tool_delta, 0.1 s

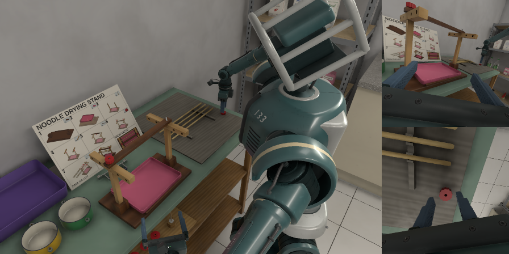R 169 881 1338, 0 100 -1, 28 1 96, 44. L -101 809 578, -23 -12 97, 97 3 23, 110. Base. Camera 932, -1 60 80, 100 1 0

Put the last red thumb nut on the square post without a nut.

R500500518500500500500 L500500500500500500500 B500500500
